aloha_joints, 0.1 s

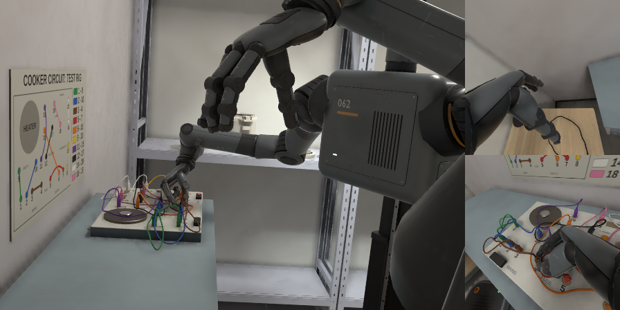R joints -33 46 49 80 96 -89 -17, 213 -621 57, -4 67 -74, 95 -21 -25, 1, tips 14 35 123, 25 59 126, 6 45 63, -14 43 56. L joints 63 71 -31 124 71 -97 60, 547 185 416, 0 0 -100, -100 0 0, 96, tips 17 13 122, 29 -106 123, 6 -107 125, -18 -107 121. Torso joints 733. Base. Camera 878 639 468, -55 -82 -17, -84 54 8
[1.105, 1.233, -0.536, 2.169, 1.242, -1.694, 1.048, 1.00, 0.017, 0.013, 0.122, 0.029, -0.106, 0.123, 0.006, -0.107, 0.125, -0.018, -0.107, 0.121, -0.571, 0.795, 0.852, 1.403, 1.682, -1.560, -0.297, 0.01, 0.014, 0.035, 0.123, 0.025, 0.059, 0.126, 0.006, 0.045, 0.063, -0.014, 0.043, 0.056, 0.733, 0.000, 0.000, 0.000]

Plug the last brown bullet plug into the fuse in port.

[1.105, 1.234, -0.535, 2.170, 1.242, -1.694, 1.047, 1.00, 0.017, 0.013, 0.122, 0.029, -0.106, 0.123, 0.006, -0.107, 0.125, -0.018, -0.107, 0.121, -0.571, 0.795, 0.853, 1.405, 1.682, -1.559, -0.296, 0.07, 0.015, 0.030, 0.123, 0.025, 0.064, 0.125, 0.006, 0.044, 0.068, -0.014, 0.042, 0.060, 0.733, 0.000, 0.000, 0.000]
